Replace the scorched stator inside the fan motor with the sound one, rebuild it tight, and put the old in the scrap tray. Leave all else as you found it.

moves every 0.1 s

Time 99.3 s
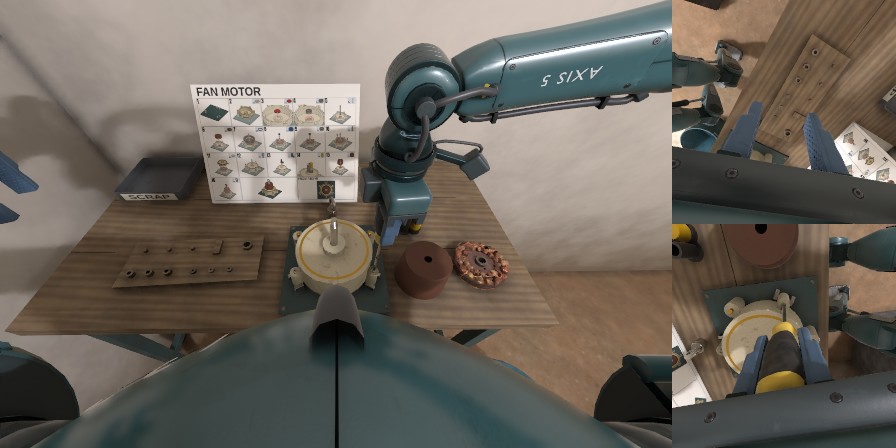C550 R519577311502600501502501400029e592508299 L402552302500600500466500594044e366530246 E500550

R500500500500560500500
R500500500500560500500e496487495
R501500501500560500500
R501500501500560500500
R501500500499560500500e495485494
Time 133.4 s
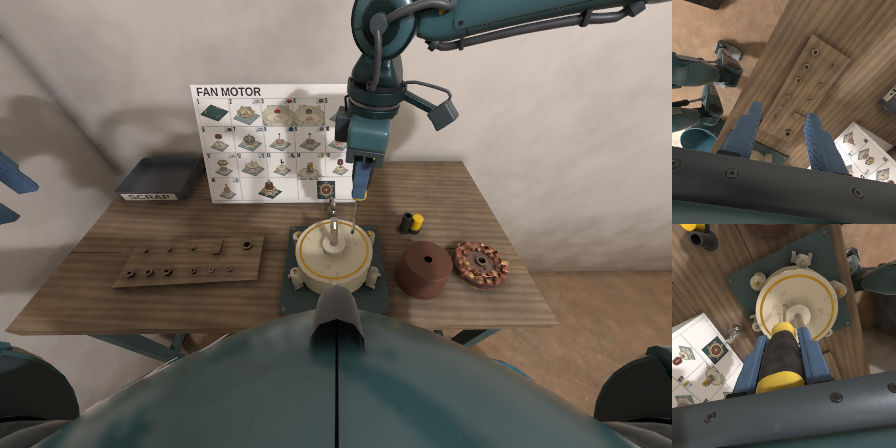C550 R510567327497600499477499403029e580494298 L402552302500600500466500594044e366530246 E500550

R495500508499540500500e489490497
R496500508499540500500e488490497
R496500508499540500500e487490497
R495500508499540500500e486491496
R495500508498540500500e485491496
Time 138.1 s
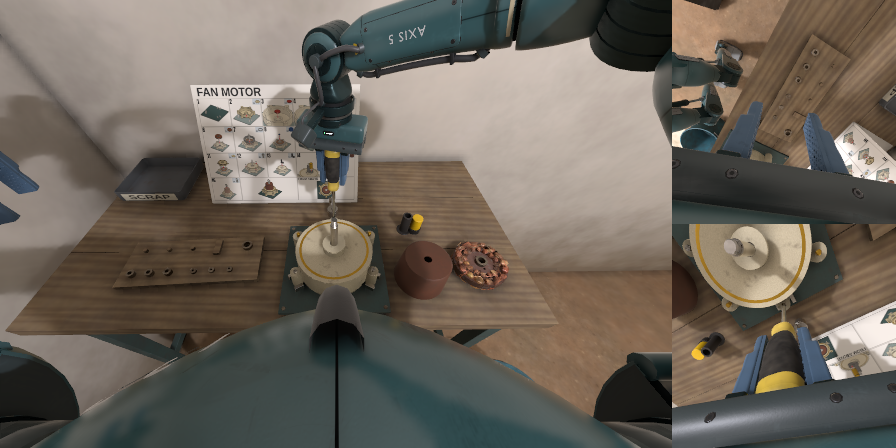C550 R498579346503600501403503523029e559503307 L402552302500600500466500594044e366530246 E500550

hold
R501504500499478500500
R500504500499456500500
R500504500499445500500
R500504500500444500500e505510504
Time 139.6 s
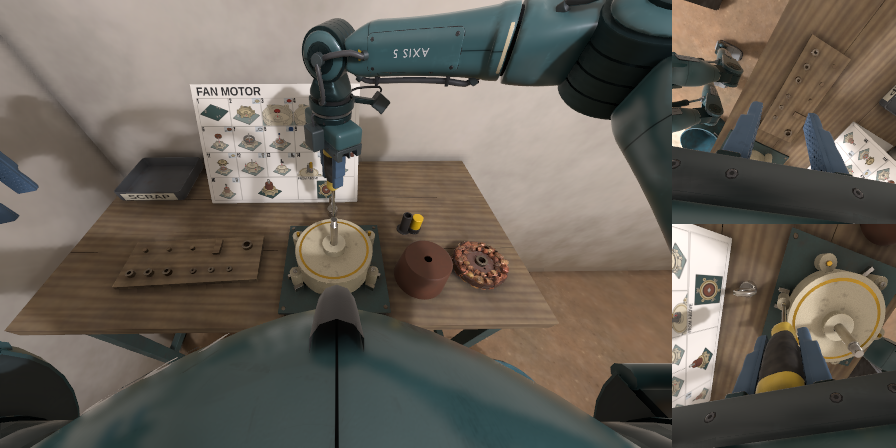C550 R498578345503600500554499416029e564515311 L402552302500600500466500594044e366530246 E500550

R500504500500444501500
R500504500499444501500
R500504500499445500500e501508502
R500504500500448500500e502505501
R500504500500466501500
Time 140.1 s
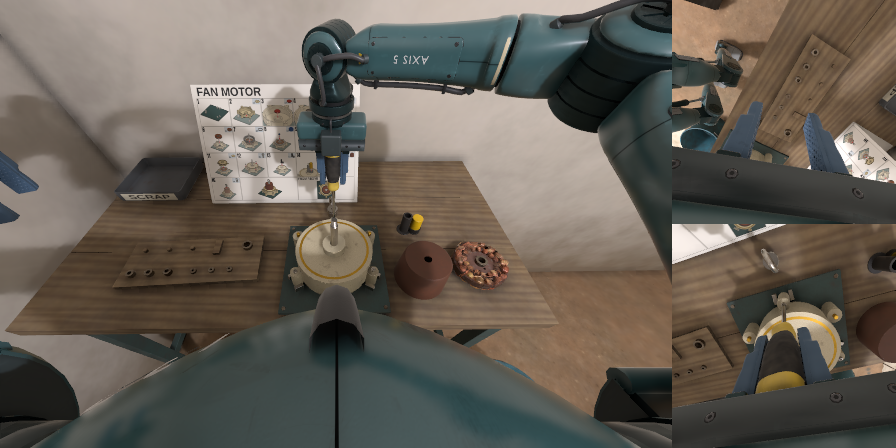C550 R498578345503600500600497498029e565518312 L402552302500600500466500594044e366530246 E500550

R500504500499486501500
hold
hold
R500500500
R500496500500504501500
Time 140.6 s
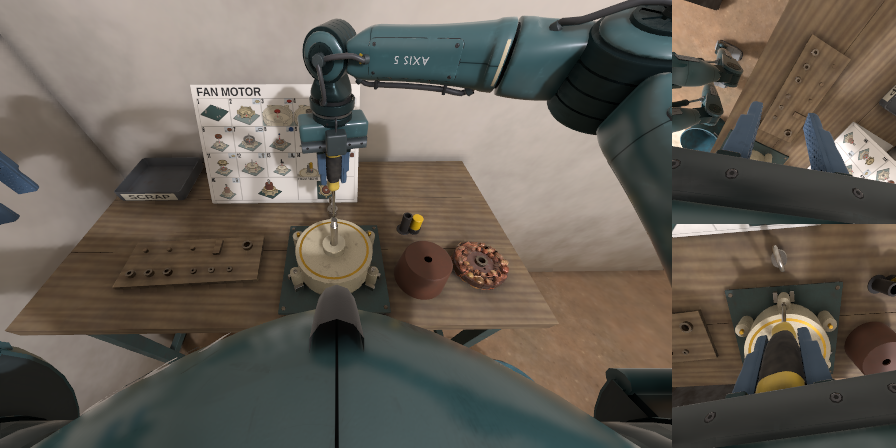C550 R498578345503600500598497519029e565519312 L402552302500600500466500594044e366530246 E500550

R500495501500524500500
R500496500500546500500
R500499500500558500500
R500500500500560500500e498491498
R499500501500560500500
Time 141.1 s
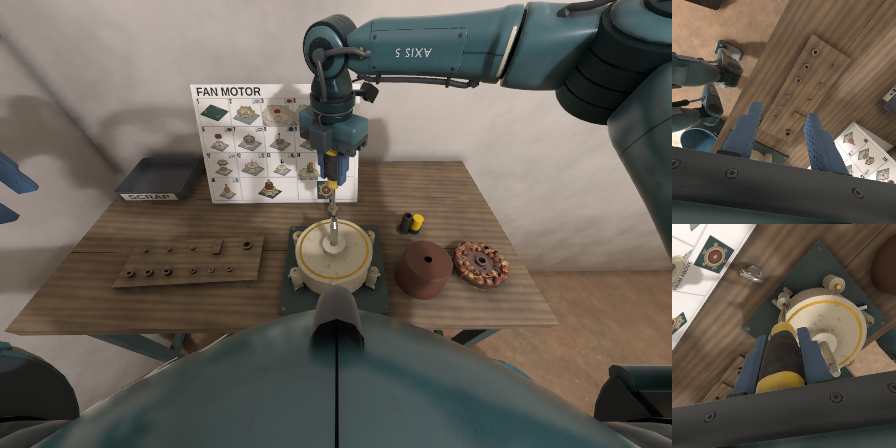C550 R498577345503600500578498437029e565516311 L402552302500600500466500594044e366530246 E500550

R499500501500560500500
R500500501500560500500
R500499500500560500500e497489497
R500500500500560500500
R500500500500560500500
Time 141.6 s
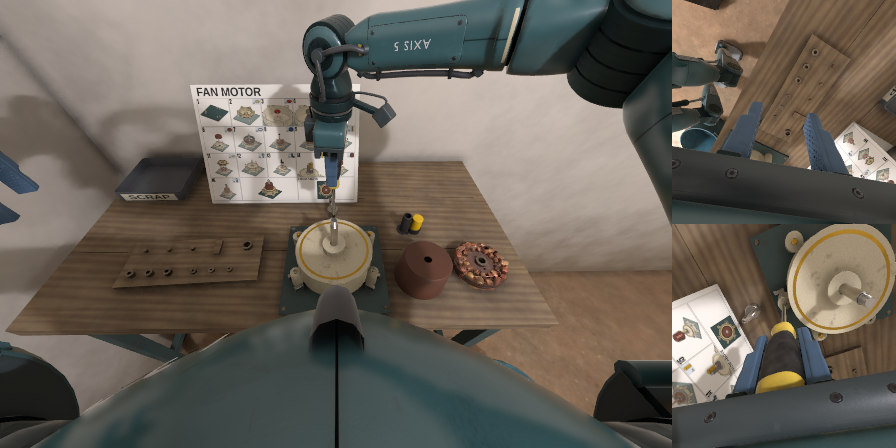C550 R498577345502600500481501402029e563511310 L402552302500600500466500594044e366530246 E500550

R501500501500560500500
R501499501500560500500
R500500500500560500500e494487495
R500500500500560500500
R500500500500560499500
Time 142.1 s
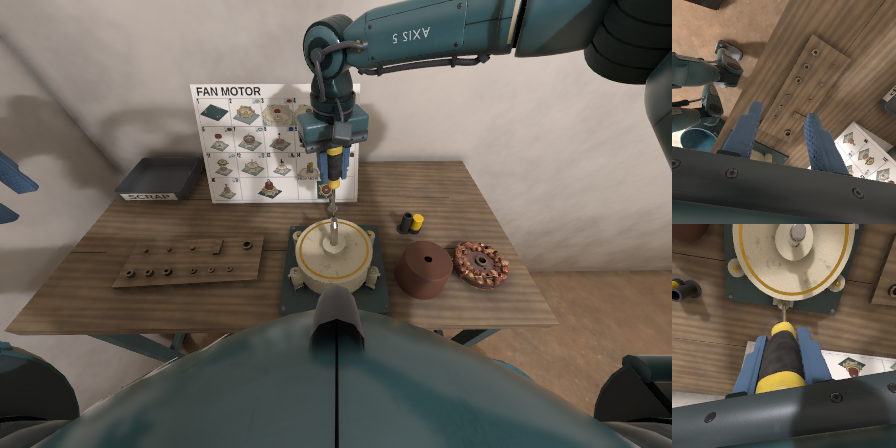C550 R499577346503600501404503471029e561506308 L402552302501600500466500594044e366530246 E500550

R501499500500560500500
R501500500500560500500
R501500499499560500500
R500500499499560500500e490486493
R500499500500560500500
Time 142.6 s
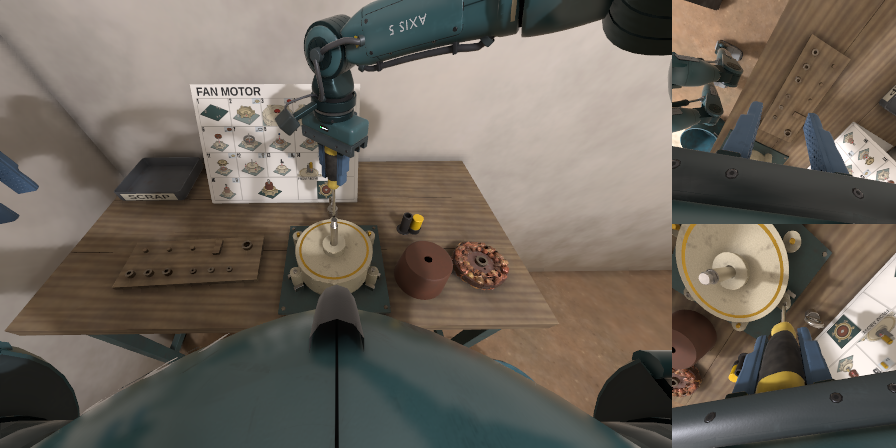C550 R499577346503600500430502571029e558500305 L402552302500600500466500594044e366530246 E500550

R500499499500560500500
R500500499500556500500
R500502500500536500500
R500504500
R501505500
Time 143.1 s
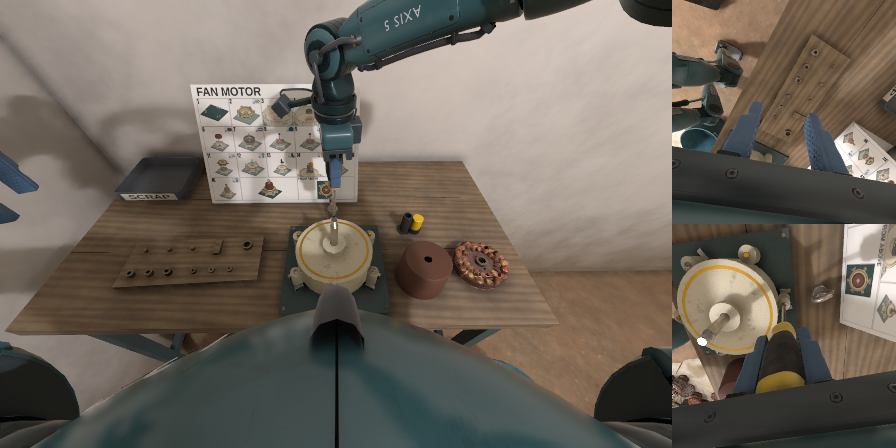C550 R499578345503600500486500599029e554495302 L402552302500600500466500594044e366530246 E500550

R500505500500496500500
R500504500500476500500
R500504501500454500500
R500504501500442500500
R500504501500439500500
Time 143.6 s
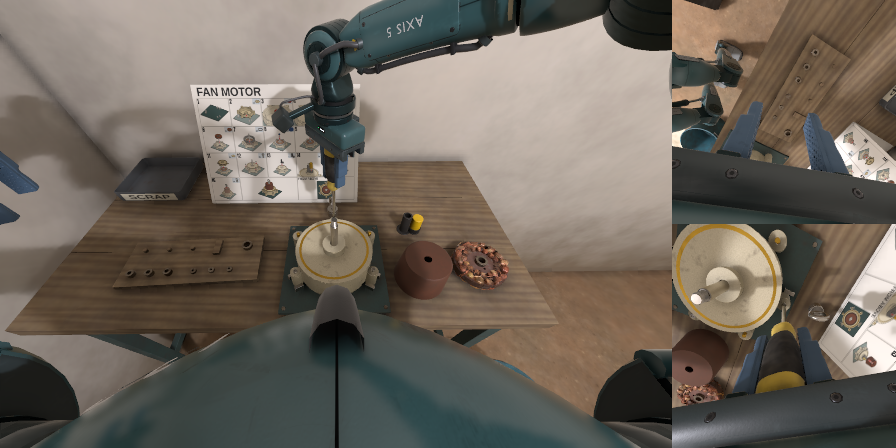C550 R499578346503600500430502571029e556499305 L402552302500600500466500594044e366530246 E500550

R500504501500439500500
R500504501500439500500
R500504500500439500500e507512505
R500504500500438500500e506511505
R500504500500438500500e506512505
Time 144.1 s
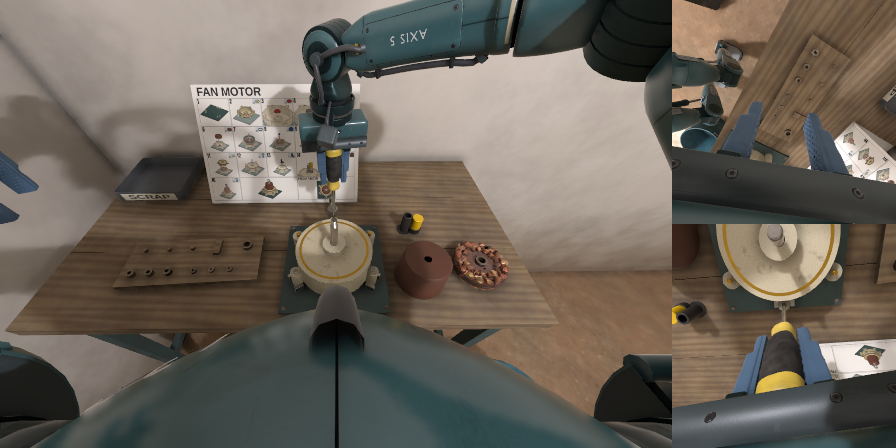C550 R498578346503600501404503471029e560505308 L402552302501600500466500594044e366530246 E500550

R500504500500439500500e506512505
R500504500500439500500e505513505
R500504500500439500500e505512504
R500504500500439500500e505512504
R500504500500439500500e505512504
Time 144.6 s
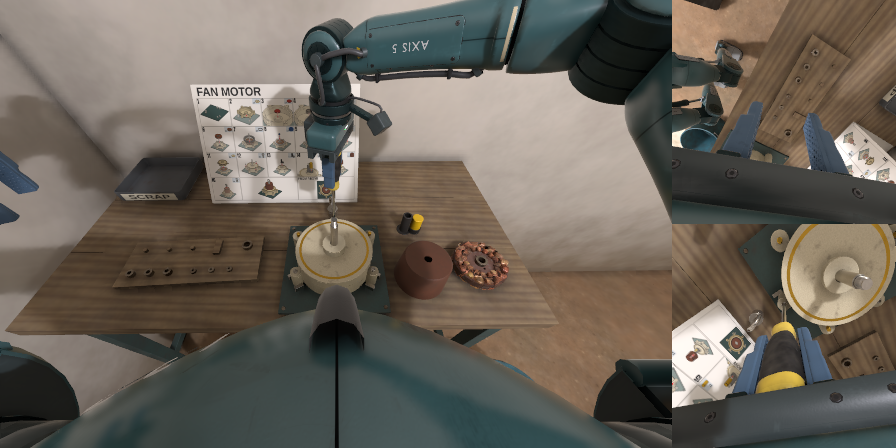C550 R498578345503600501480502402029e563511310 L402552302500600500466500594044e366530246 E500550

R501504500500439500500e504511504
R501504500500439500500e504511503
R501504500500438500500e504511503
R501504500500438500500e503511503
R501504501500439500500e503511503
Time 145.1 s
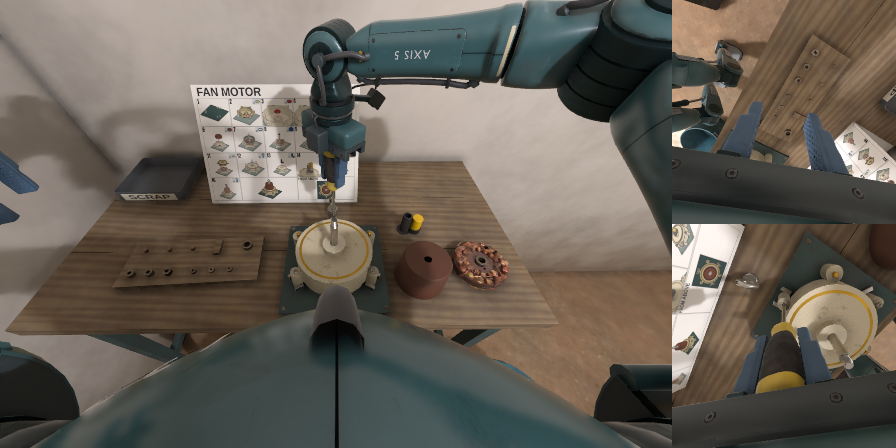C550 R498578345502600501578499437029e565515311 L402552302500600500466500594044e366530246 E500550

R501504501500439500500e502511503
R501504501500439500500e502508502
R501504501500443500500
R500504501500463500500
R500504501500485500500
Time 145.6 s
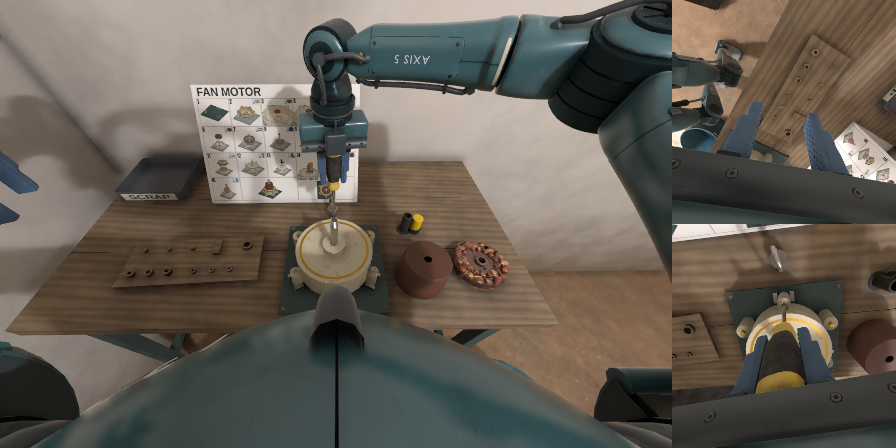C550 R498578345503600500598497517029e565518312 L402552302500600500466500594044e366530246 E500550

hold
hold
R500500500
R500496501500503500500
R500496501500523500500
R500497500500545500500
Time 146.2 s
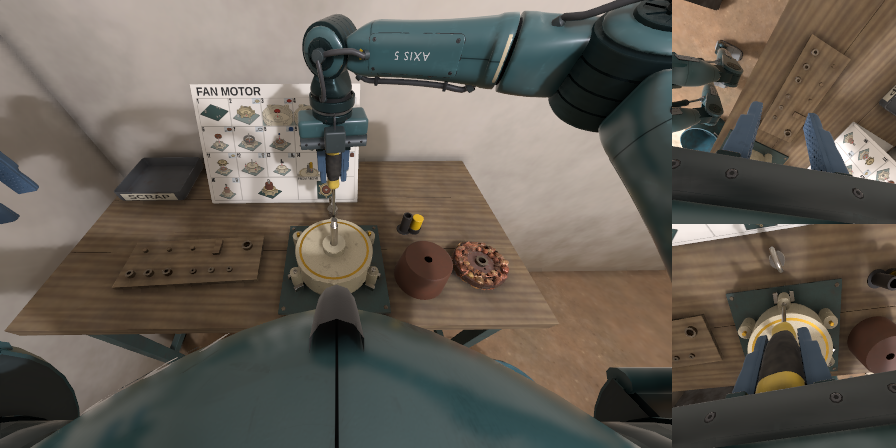C550 R498577345503600500600497505029e565518312 L402552302500600500466500594044e366530246 E500550

R500499499500557500500
R500499500501560500500
R500500501501560500500e498489497
R499500501500560500500
R499500501500560500500
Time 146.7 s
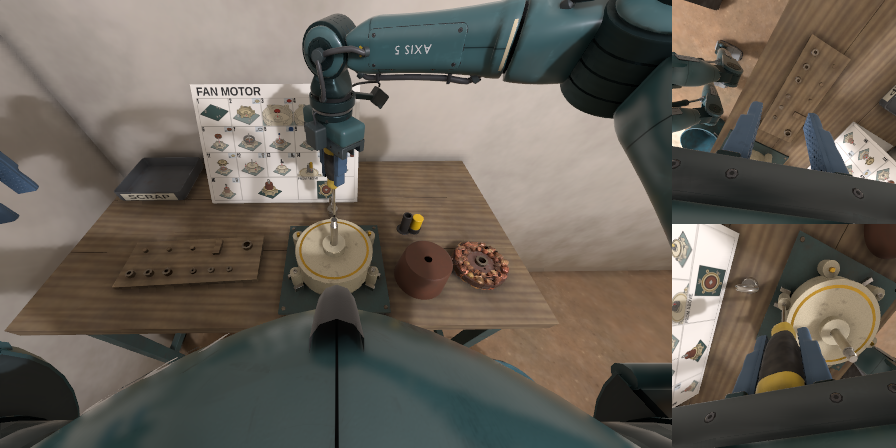C550 R498577345503600501563499422029e564514310 L402552302500600500466500594044e366530246 E500550

R500500500500560500500
R500499500500560500500
R500499500500560500500e497489496
R501500501500560500500
R501500501500560500500
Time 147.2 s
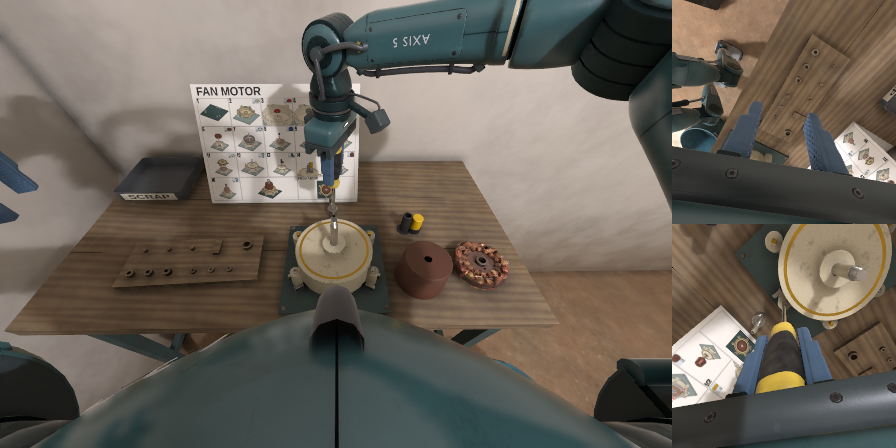C550 R498577346503600500451502413029e562509309 L402552302500600500466500594044e366530246 E500550

R501500500500560500500
R500499500500560500500e494487495
R500500500500560500500
R500500500500560500500
R501500500500560500500
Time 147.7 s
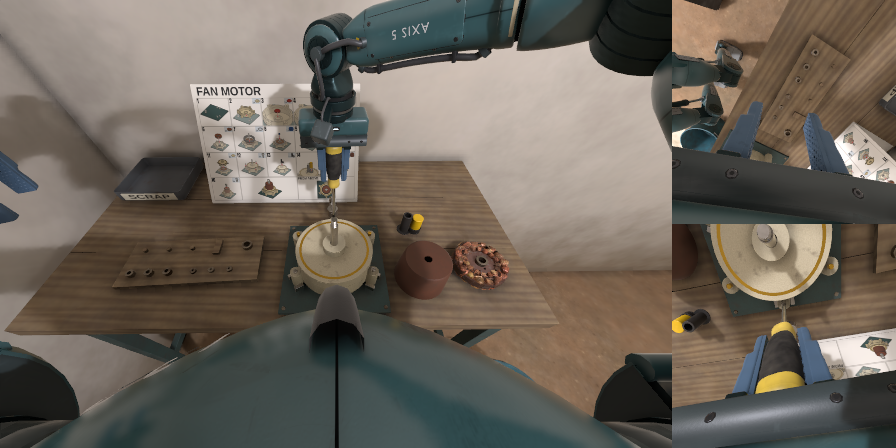C550 R499577346503600500400503503029e560503307 L402552302500600500466500594044e366530246 E500550

R501499500500560500500
R500499499500560500500
R500500499499560500500e489486493
R500500499499560500500
R501500500500556500500
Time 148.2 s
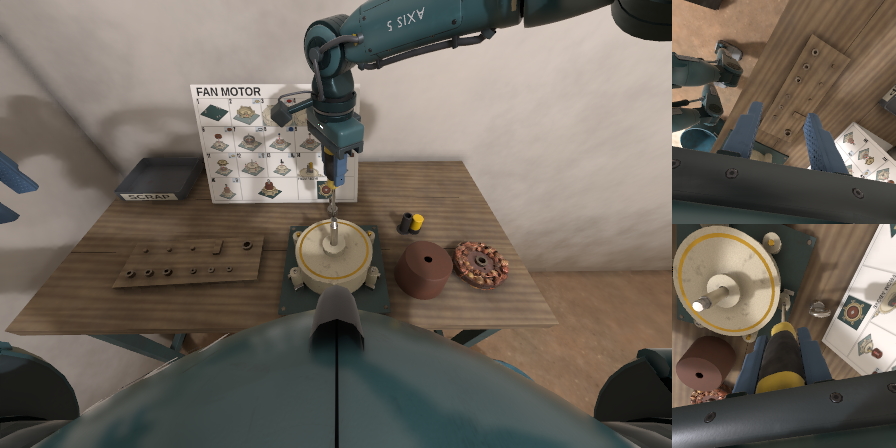C550 R499577346502600500456501590029e555497303 L402552302500600500466500594044e366530246 E500550

R501502499500536500500
R500503500500514500500
R500505500
R500505500500496500500
R500504500500476500500
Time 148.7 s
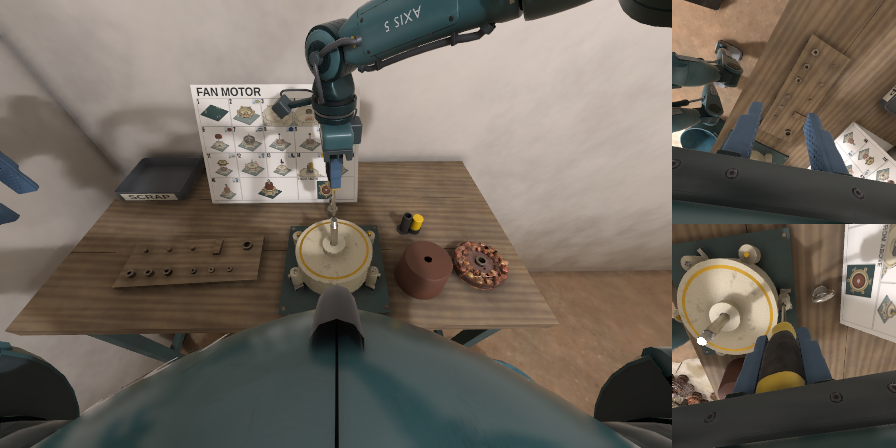C550 R499578345503600500486500599029e554495303 L402552302500600500466500594044e366530246 E500550

R500504501500454500500
R500504501500442500500
R500504501500439500500
R500504501500439500500
R500504501500439500500
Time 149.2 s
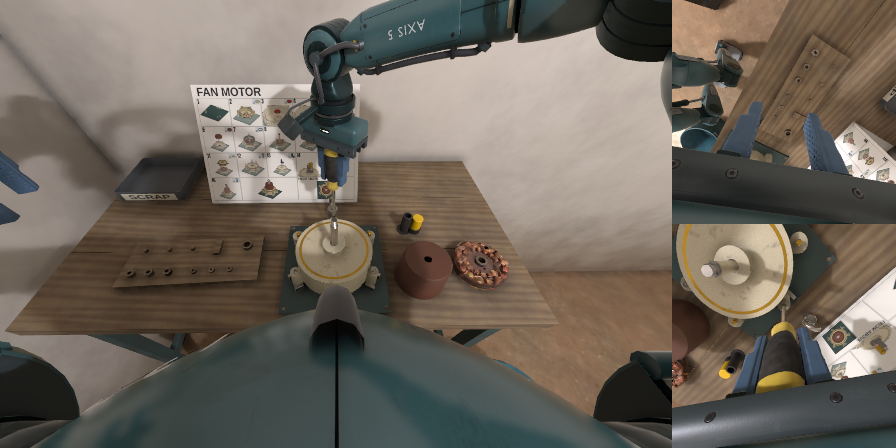C550 R499578346503600500416502554029e558502306 L402552302501600500466500594044e366530246 E500550

R500504500500439500500e507512505
R500504500500438500500e506511505
R500504500500438500500e506512505
R500504500500439500500e506512505
R500504500500439500500e506512504
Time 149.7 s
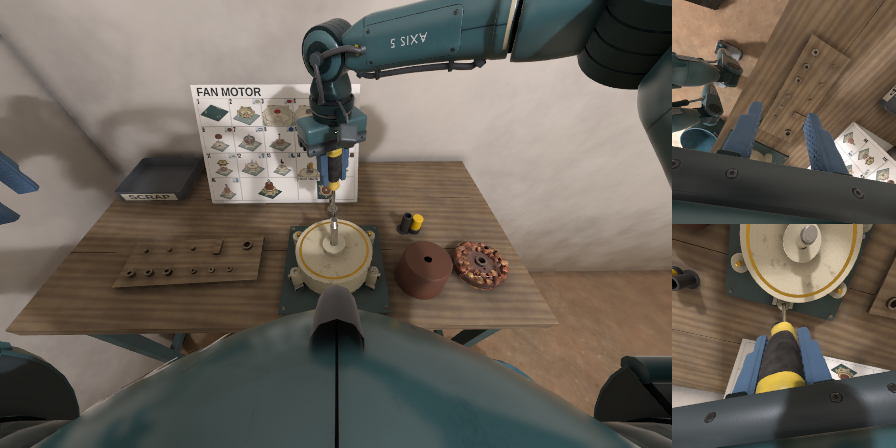C550 R498578346503600501413503451029e561507309 L402552302500600500466500594044e366530246 E500550

R500504500500439500500e505512504
R500504500500439500500e505512504
R500504500500439500500e505512504
R501504500500438500500e505511503
R501504500500438500500
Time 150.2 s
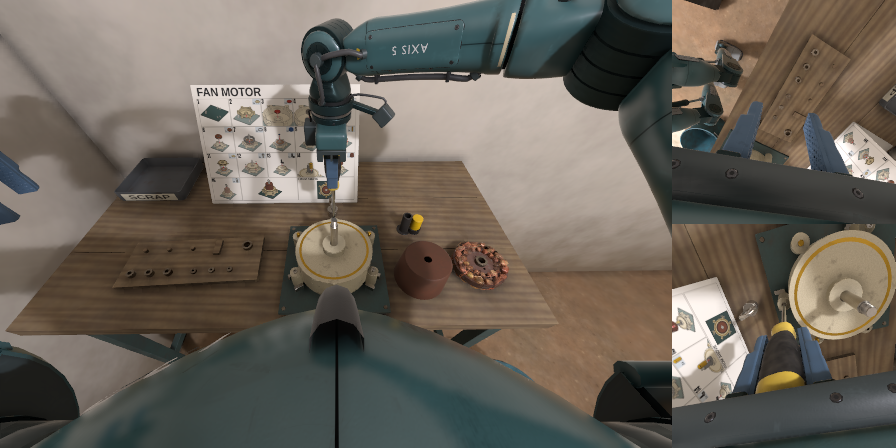C550 R498578345503600501513500401029e563512310 L402552302500600500466500594044e366530246 E500550

R501504500500439500500
R501504500500439500500
R501504501500439500500
R501504501500439500500e502508502
R501504501500439500500e502507502
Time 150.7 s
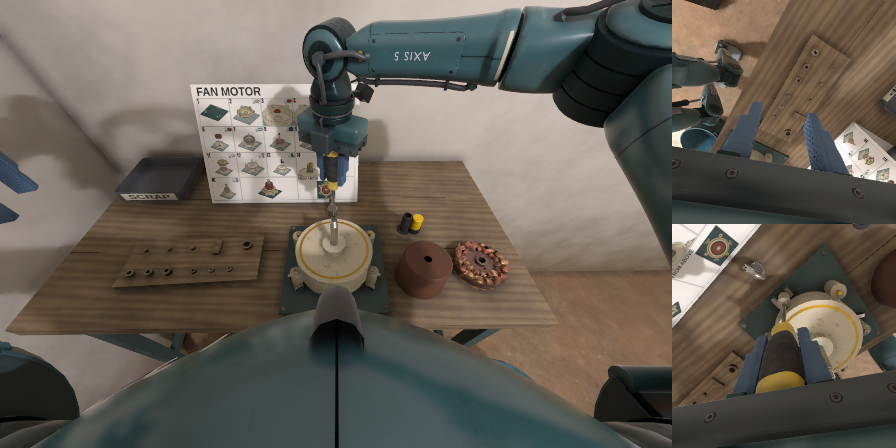C550 R498578345503600500594498465029e565517311 L402551302500600500466500594044e366530246 E500550

R501504501500443500500e502508502
R501504501500463500500e502506501
R500504501500485500500
hold
hold
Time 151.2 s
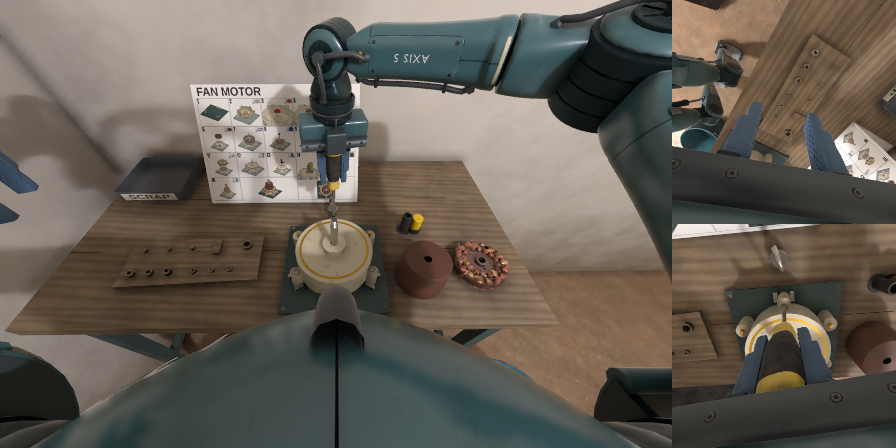C550 R498578345503600500598497518029e565518312 L402552302500600500466500594044e366530246 E500550

R500500501
R500496501500503501500
R500496501501523500500
R500497500501545500500
R500499499500557500500
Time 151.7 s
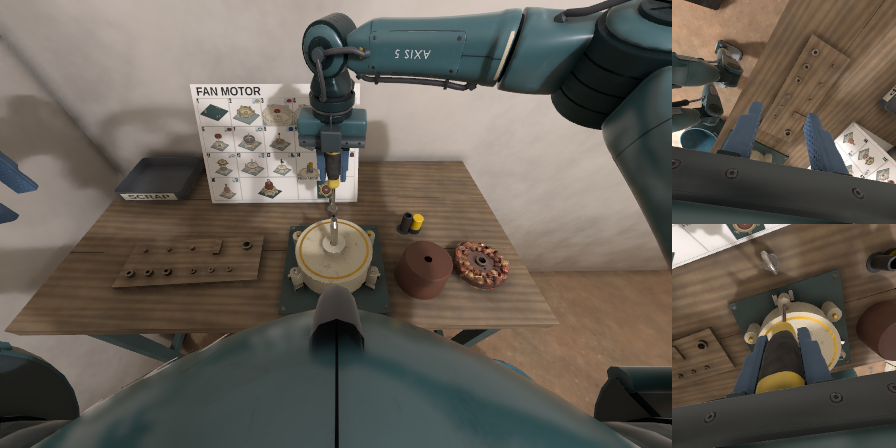C550 R498577345503600501599497486029e565517311 L402552302500600500466500594044e366530246 E500550

R500499500500560500500
R500500501500560500500e497490498
R499500501500560500500
R499500501500560500500
R500500500500560500500
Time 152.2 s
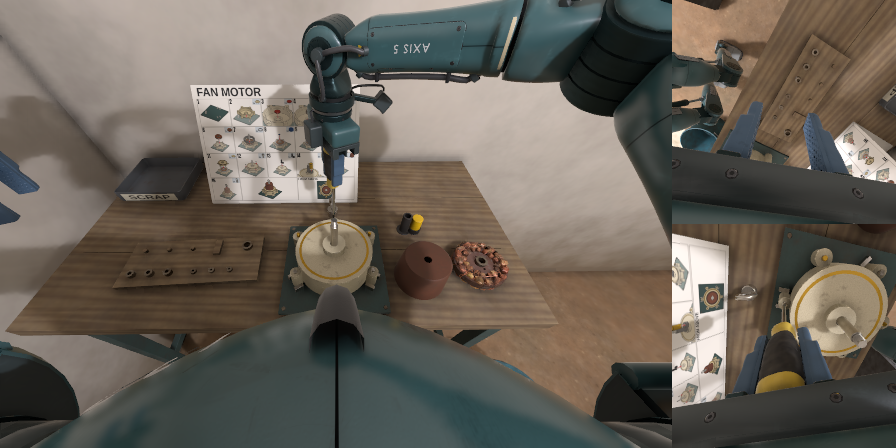C550 R498577345503600500534499406029e564513310 L402552302500600500466500594044e366530246 E500550

R501499500500560500500
R501499500500560500500e496488496
R500500501500560500500
R500500501500560500500
R500500500500560500500
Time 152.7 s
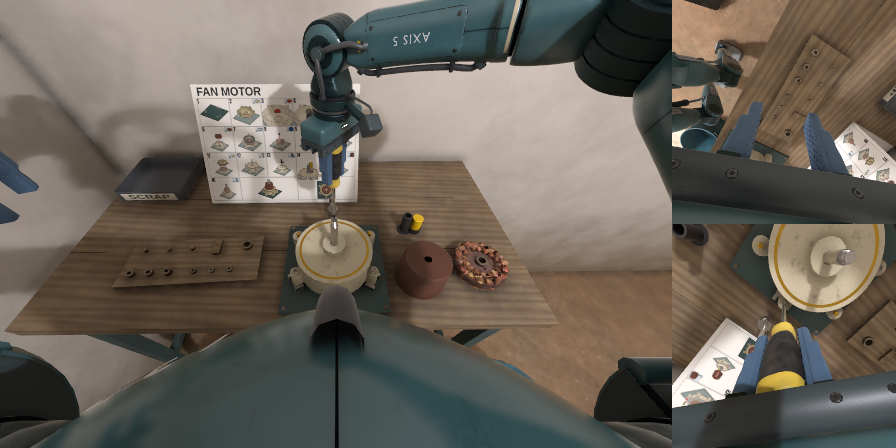C550 R498577346503600500433502426029e562508309 L402552302501600500466500594044e366530246 E500550

R501500500500560500500
R501500500500560500500e493487495
R501499500500560500500
R500499499500560500500
R500500499499560500500
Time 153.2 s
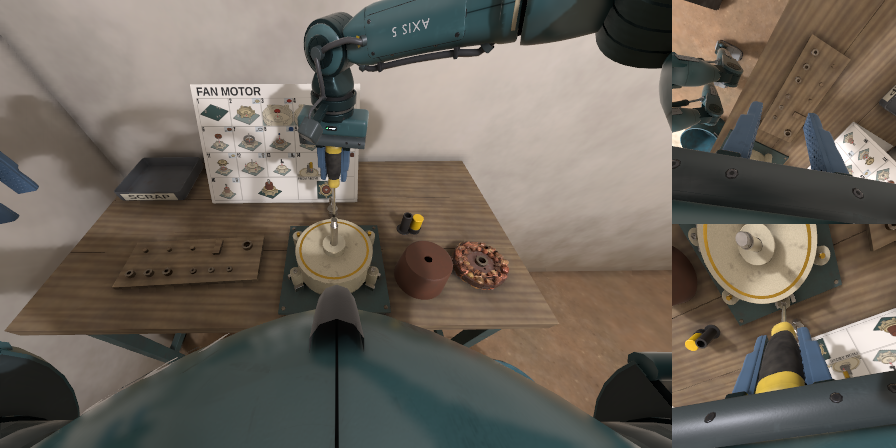C550 R499577346503600501403502524029e559502306 L402552302500600500466500594044e366530246 E500550

R500500500499560500500
R501500500500560500500
R500499499500560499500
R500500499500556500500e488486492
R500502500500536500500
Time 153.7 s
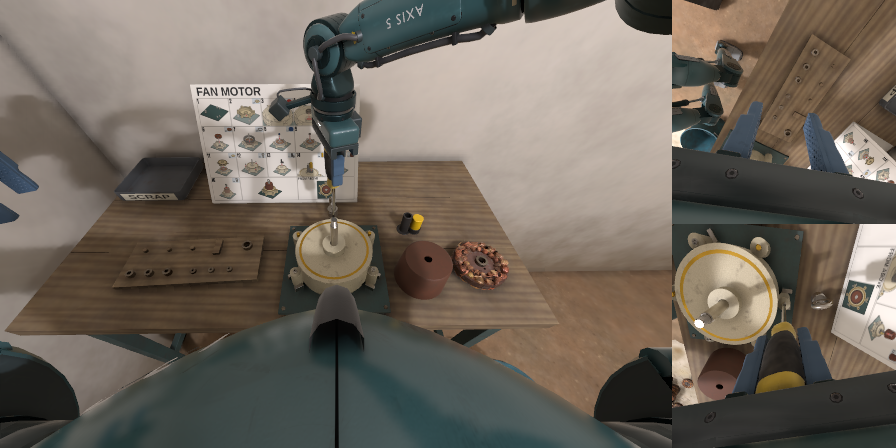C550 R499577345503600500474500597029e555496303 L402552302500600500466500594044e366530246 E500550

R501504500500514500500
R500505500
R500504500500496500500
R500504500500476500500
R500504501500454500500
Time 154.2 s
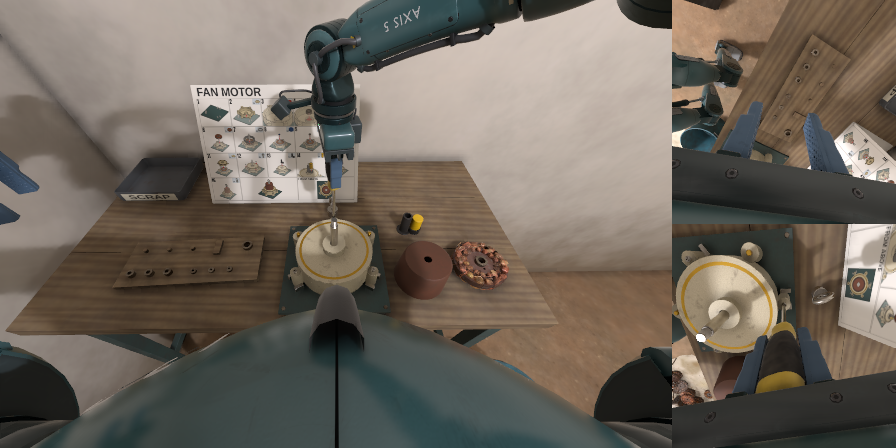C550 R499578346503600500474500597029e554496303 L402552302501600500466500594044e366530246 E500550

R500504501500442500500
R500504501500439500500
R500504501500438500500
R500504501500438500500
R500504501500439500500e507512505
